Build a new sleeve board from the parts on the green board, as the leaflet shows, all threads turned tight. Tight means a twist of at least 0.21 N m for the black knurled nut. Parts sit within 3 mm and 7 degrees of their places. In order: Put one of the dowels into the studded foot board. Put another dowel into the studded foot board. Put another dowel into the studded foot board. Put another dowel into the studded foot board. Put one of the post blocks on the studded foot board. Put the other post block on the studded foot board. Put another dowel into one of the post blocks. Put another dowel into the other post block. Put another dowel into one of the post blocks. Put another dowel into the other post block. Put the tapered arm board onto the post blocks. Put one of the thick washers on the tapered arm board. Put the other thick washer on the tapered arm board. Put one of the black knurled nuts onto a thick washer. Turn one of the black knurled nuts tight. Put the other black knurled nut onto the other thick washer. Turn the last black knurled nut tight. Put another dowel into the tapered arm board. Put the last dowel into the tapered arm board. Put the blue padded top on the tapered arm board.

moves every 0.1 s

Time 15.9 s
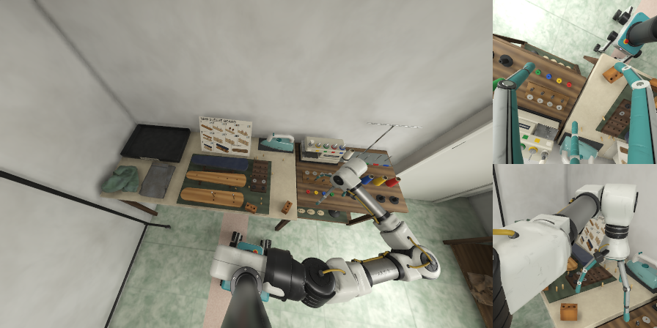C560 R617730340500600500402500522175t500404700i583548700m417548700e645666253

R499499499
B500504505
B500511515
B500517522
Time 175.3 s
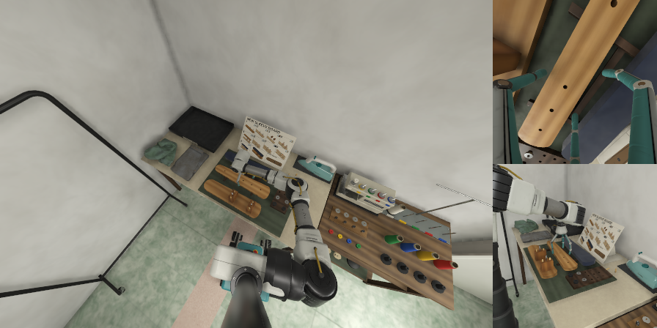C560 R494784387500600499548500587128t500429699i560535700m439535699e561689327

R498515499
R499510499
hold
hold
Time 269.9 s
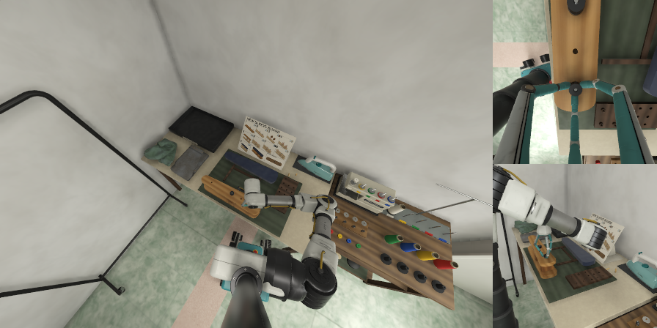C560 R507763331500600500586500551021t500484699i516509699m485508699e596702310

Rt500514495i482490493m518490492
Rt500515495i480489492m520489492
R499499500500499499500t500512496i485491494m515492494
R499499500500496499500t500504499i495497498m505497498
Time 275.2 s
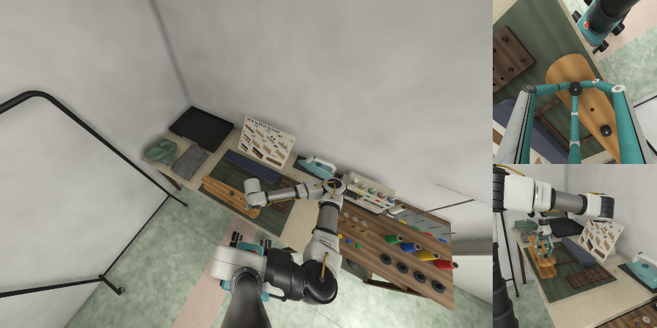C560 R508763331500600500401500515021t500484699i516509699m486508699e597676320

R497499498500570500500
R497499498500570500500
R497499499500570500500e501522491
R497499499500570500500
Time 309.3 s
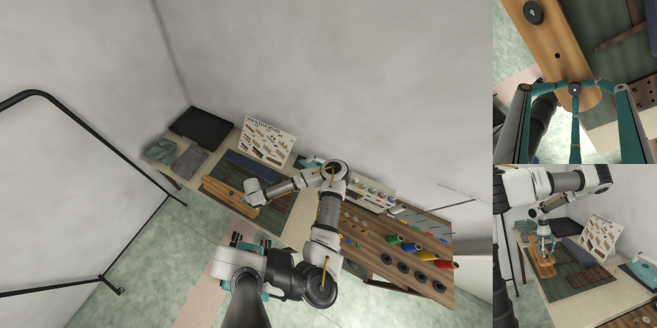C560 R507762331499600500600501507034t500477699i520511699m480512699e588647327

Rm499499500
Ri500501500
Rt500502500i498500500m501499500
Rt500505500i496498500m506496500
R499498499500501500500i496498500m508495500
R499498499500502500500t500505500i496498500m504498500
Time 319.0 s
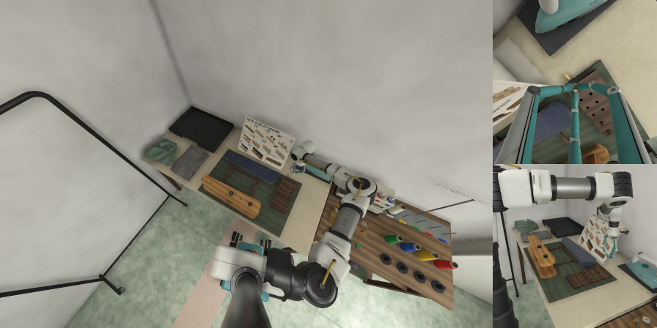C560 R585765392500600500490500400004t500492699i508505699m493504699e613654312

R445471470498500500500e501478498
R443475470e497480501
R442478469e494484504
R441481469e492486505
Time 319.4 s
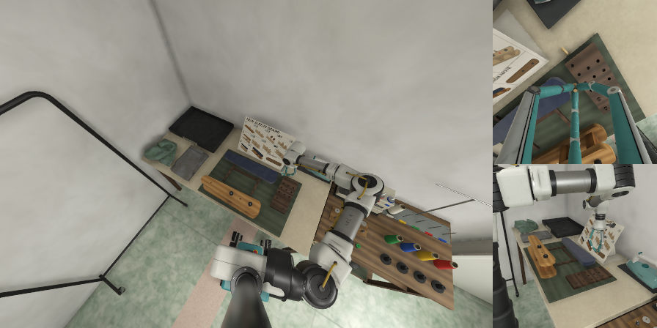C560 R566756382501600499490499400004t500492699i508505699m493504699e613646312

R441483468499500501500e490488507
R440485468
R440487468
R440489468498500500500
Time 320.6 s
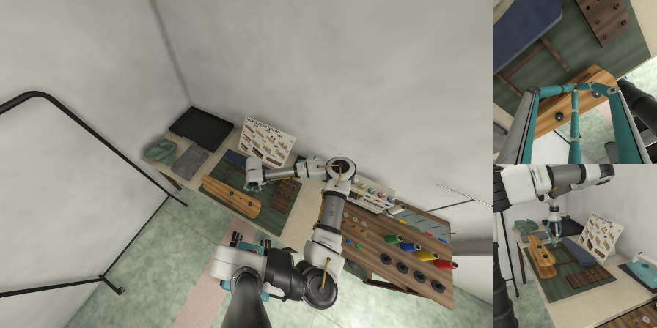C560 R507749349500600496490496401004t500492699i508505699m493504699e587640327

R443511470499500501500i483491492e457511516
R453517476
R470522484
R485520491500500500500
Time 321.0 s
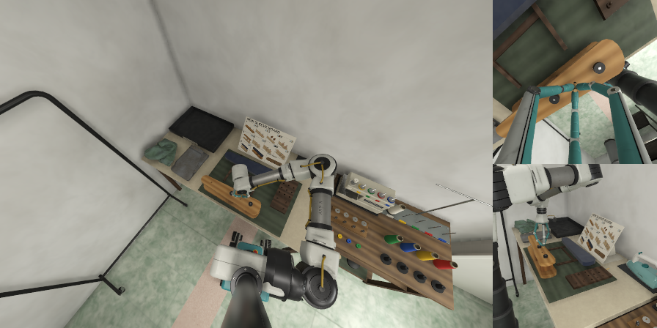C560 R492754341500600495490495401004t500492699i508505699m493504699e575644331

R495513496
hold
hold
hold
hold
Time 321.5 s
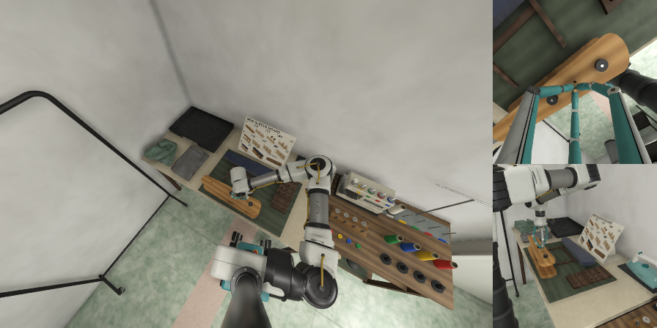C560 R491757340500600496490496401004t500492699i508505699m493504699e573647332

hold
R499500499
hold
R499500500
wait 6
R498503498
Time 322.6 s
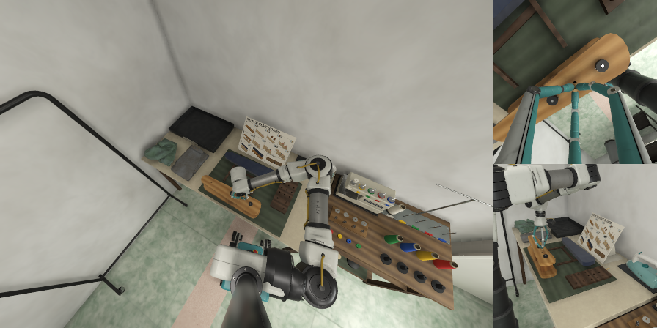C560 R490757340500600496490496401004t500492699i508505699m493504699e573647332

R498507498499500501500
R498510498
R499509499
R499509499
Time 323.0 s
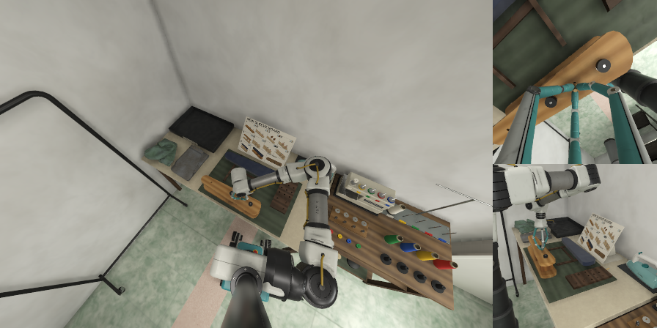C560 R490760340499600494490494401004t500492699i508505699m493504699e573649332

R499508499
hold
R499503499
hold
hold
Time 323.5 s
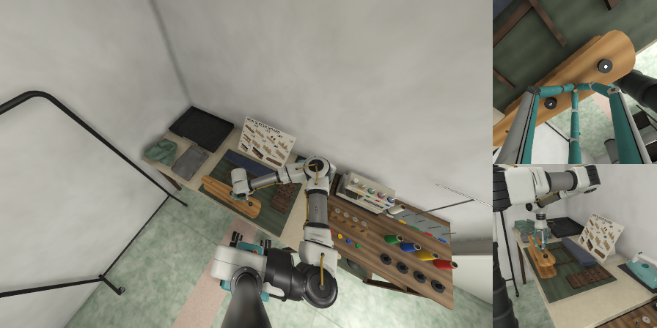C560 R490762340499600495490495401004t500492699i508505698m493504699e573651332

hold
R499499499500506500500
R499496499500515500500
R500496498500528500500
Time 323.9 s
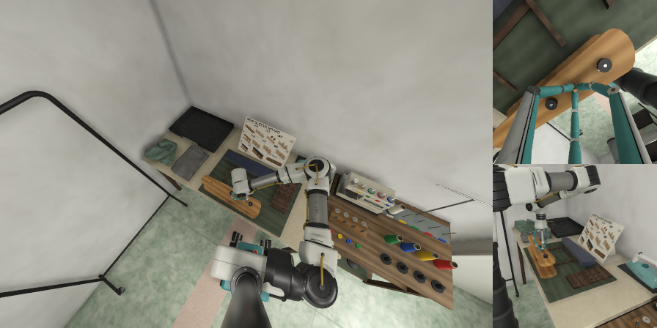C560 R490762340498600495484495401004t500492699i508505699m493504699e574651332

R500497498500538500500e508501498
R500498498500544500500
R500499499500545500500t500511496i483492494m518490492
R499499499500538499500
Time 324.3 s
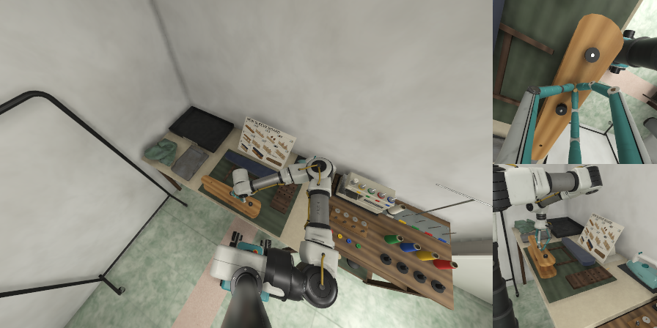C560 R490761340496600496447494415004t500492699i508505699m493504699e576652332

R499499499500528499500
R499501499500516500500
R499504499
R499504499
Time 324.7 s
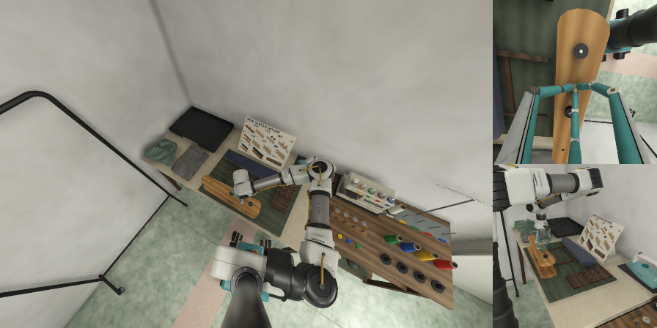C560 R491762340495600497423495436004t500492699i508505699m493505699e578653331

hold
hold
hold
R499502499
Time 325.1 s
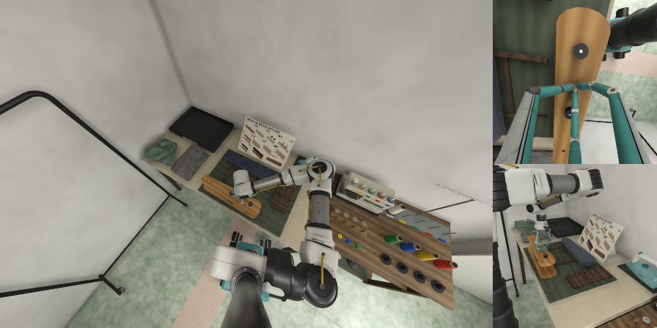C560 R490762340495600497423494436004t500492699i508505699m493505699e577654331

R499504499
R499506499
R499505499
hold
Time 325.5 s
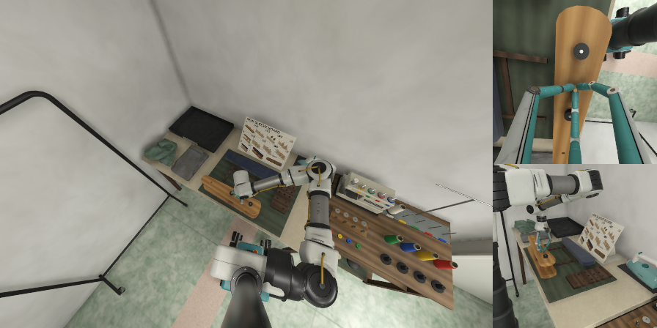C560 R490764340495600497423494436004t500492699i508505699m493505699e577655331

hold
hold
Rt500506498i491496496m509495496
R498499499t500501500i500500501m501500500
Rt500499500i501500500m499500500
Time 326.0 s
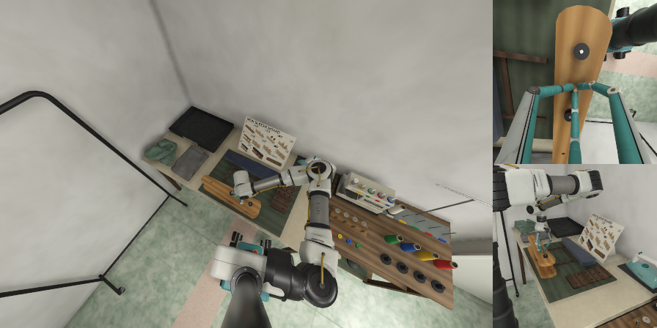C560 R490764340495600497423494436007t500491699i509506700m492505700e577655331

R498500499t500498500i501501500m499501500
R499500499t500498499i501501499m498501499
R499498499t500498500i502502500m498502500
R499489499t500495500i504502500m496502500
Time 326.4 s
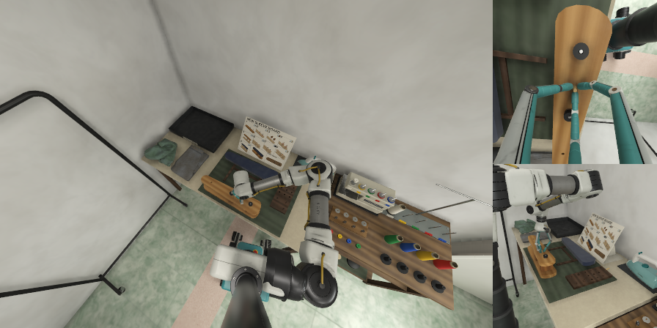C560 R490764340495600497423494436012t500488699i511507699m490506699e577655331

R499479500
R499468500m497501500
R499464499e503474498
R499472499t500500501e503478498
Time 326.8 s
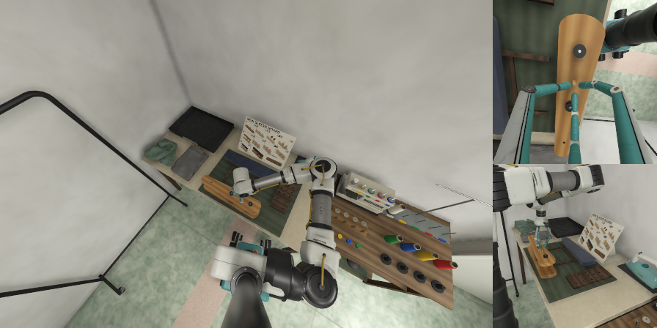C560 R490754340495600497423494436019t500484699i514508699m486508699e578650331

Re501489499
hold
R499498500
hold
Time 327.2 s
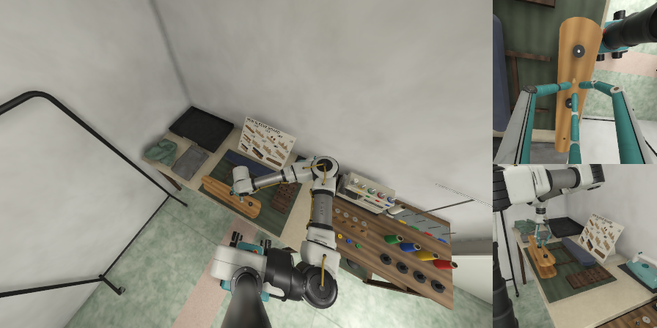C560 R490752340495600497423494436019t500484700i514508699m486508699e579647331

hold
Rt500495501i504502501m496502501
Rt500476505i520511505m480512505
Rt500448505i545526506m455526506
Rt500438500i559534500m441534500
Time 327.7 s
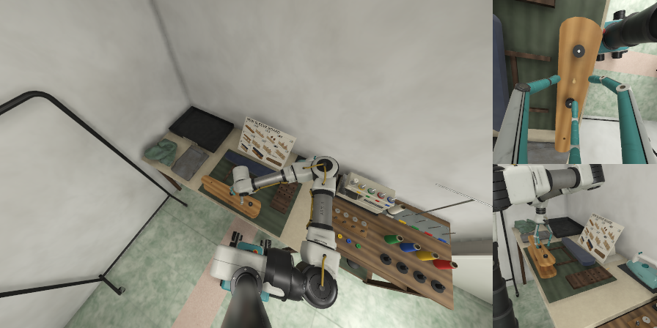C560 R490752340495600497423494436093t500446706i545526706m455526706e579647331

Rt500445494i549529494m451528494
hold
Rm490506497
Ri503501499
hold
R502495501t500506500i495496500m506497500
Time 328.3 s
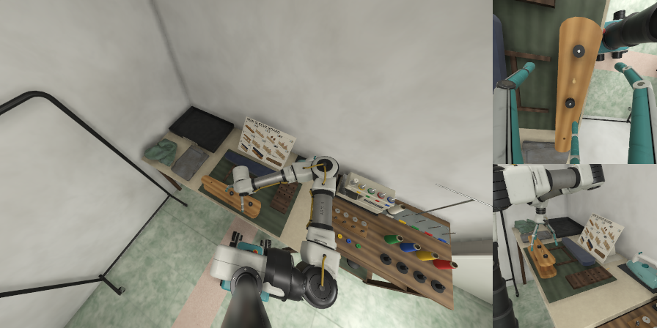C560 R490752340495600497423494436175t500403699i583548699m417548700e579647331

R508488506500499499500t500512500i489494500m510494500
R521484514501497499500t500512500i489494500m510494500
R535485523501495499500t500512500i490494500m509494500
R547489530501493500500t500512500i489494500m510494500
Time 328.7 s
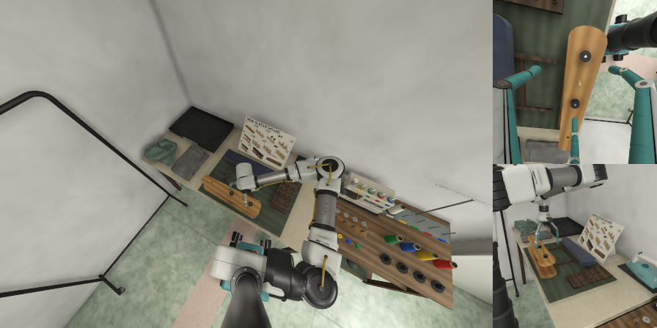C560 R497748344496600498425495434151t500418699i571541699m429541700e584644329

R554495534500492500500t500512500i489494500m509495500
R556499536500491499500t500512500i489494500m510495500e536497483
R556503536501491499500t500512500i489494500m510495500e531499484
R556505537501492499500t500512500i489494500m510494500
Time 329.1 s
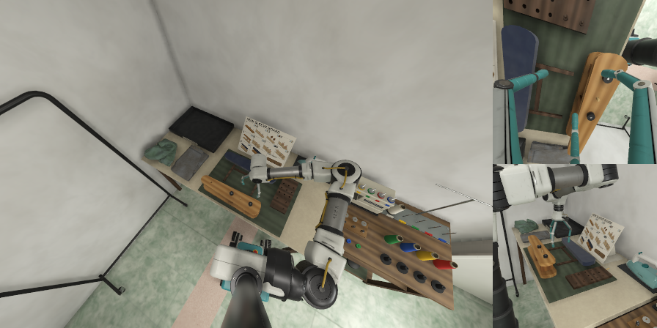C560 R515747356496600497432495427120t500434699i557533699m441534700e596643323

R556508536501492499500t500512500i489494500m510494500
R556510536501492499500t500512500i490494500m510494500
R556512536501491499500t500512500i490494500m510494500
R555514535501492499500t500512500i490494499m510494500e516509490
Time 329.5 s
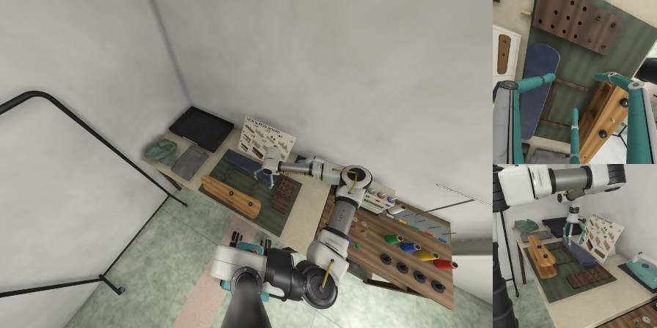C560 R534751369497600498439496421090t500450699i544525699m454527700e604645319

R555517535501492499500t500512489i490494489m510494498
R554519535502492498500t500512479i490494480m510494488
R554521535502491498500t500512471i490494471m510494479
R552524534502491499500t500511479i491495479m510494471
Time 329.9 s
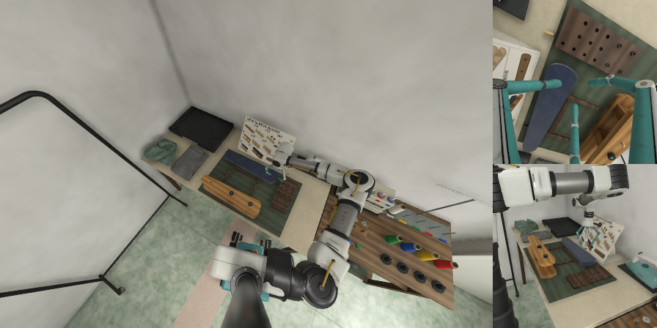C560 R553757381498600499447498415056t500467678i528517679m468518688e608649316

R551527533501492499500t500511489i491495488m509495479e499521501
R550531532501492499500t500510497i492495497m509495489e495523503
R548534531501492499500t500506500i495497500m508495498e490526506
R544540528501491499500t500505500i496497500m504497500
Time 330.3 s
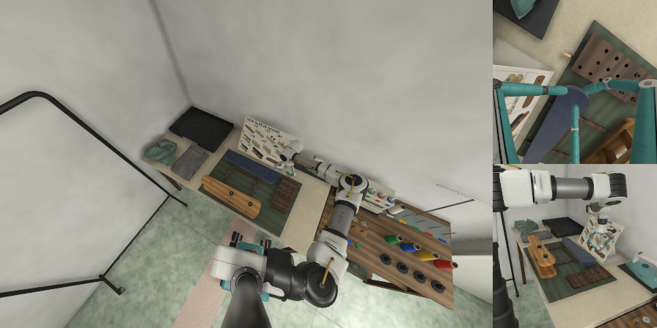C560 R570768393498600499456498410031t500479667i518511667m480512667e606657317

R540545526502491499500t500503500i497498500m504498500
R534550522502492498500t500502499i497499499m502499499
R525555516502492498500t500503498i497498498m504498498
R516552510501493498500t500501500i499500500m501500500e469542508
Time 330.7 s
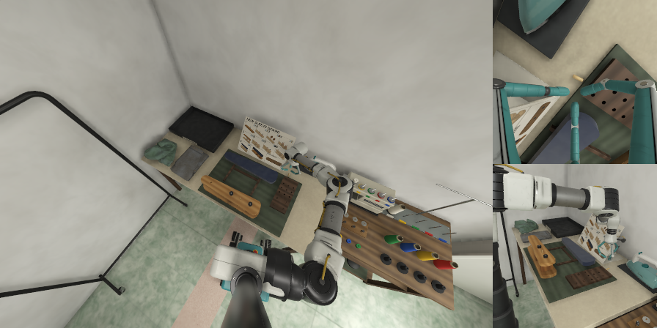C560 R582784401499600499465499406023t500483667i515509667m484509667e599670320

R508544504t500502499i498499499m502499499e472535506
R503530501t500499501i501500501m500500501e479524504
hold
R499505499
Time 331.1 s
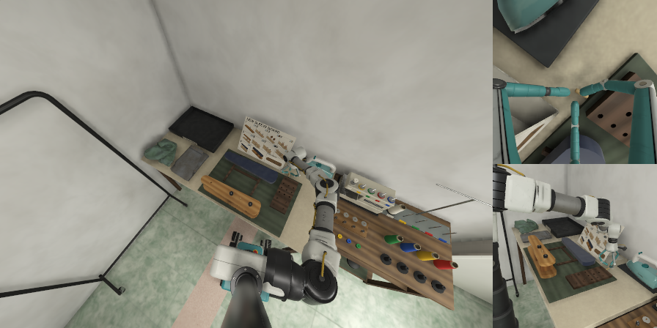C560 R585797402500600500469500405021t500483667i515508667m485509667e592679321

hold
hold
hold
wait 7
R499501498500499500500
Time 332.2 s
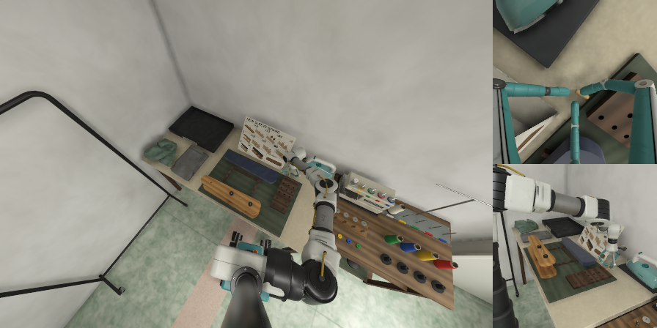C560 R585797403501600500468500405022t500483667i515508667m485509667e592680321

R499505497500498501500
R498508497500497501500
R498510497
R499508498
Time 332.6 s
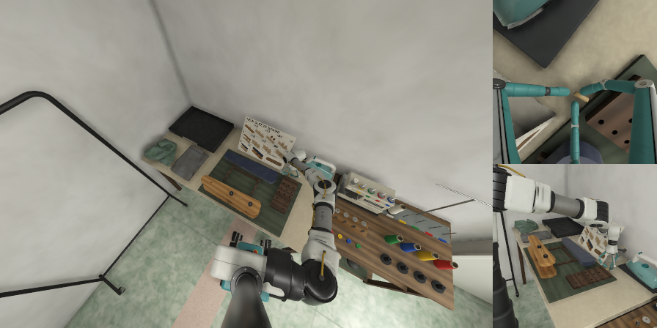C560 R585800402500600500471500404022t500483667i515508667m485509667e591682321

R499507498
hold
hold
R498499499
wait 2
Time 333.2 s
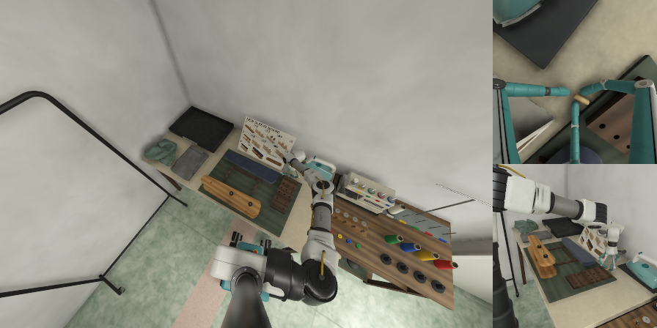C560 R585802402500600500471500404022t500483667i515508667m485509667e590684321

hold
Rt500504500i496498500m504498500
hold
Rt500504500i496498500m504498500
Rt500504500i496498500m504498500
